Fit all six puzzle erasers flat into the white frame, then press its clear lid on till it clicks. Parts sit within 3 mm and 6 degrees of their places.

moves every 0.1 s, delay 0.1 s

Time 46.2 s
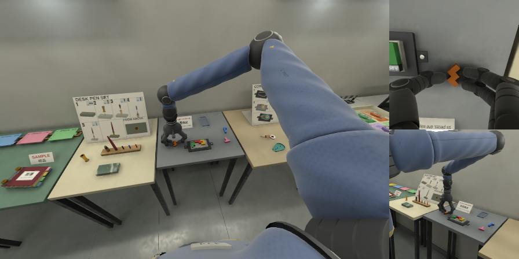C543 R465663387500600500401500484031t500473658i515526660m485526660e562527380

Rt500503500i500495500m500495500
Rt500502500i500495500m500495500
Rt500502500i500495500m500495500
Rt500503500i500495500m500495500
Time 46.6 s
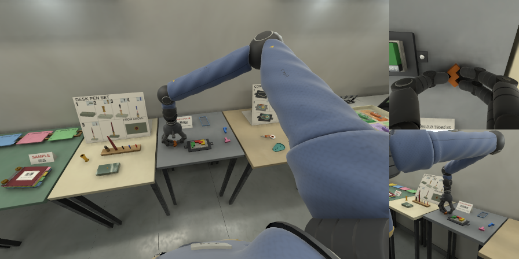C543 R465663387500600500401500484019t500478659i515520660m485520660e562527380

Rt500499499i500499499m500499499
Rt500501498i500499498m500498498
Rt500504497i500498498m500497498
hold
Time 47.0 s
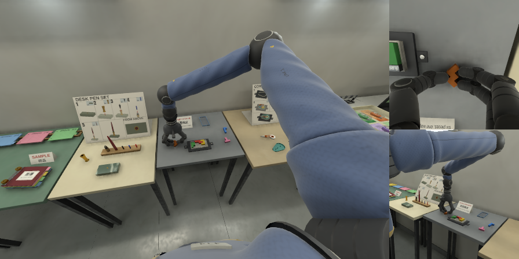C543 R465663387500600500401500484018t500477659i515518660m485518660e562527380

Rt500506498i500497499m500497499
hold
Rm500496499
Ri500496499
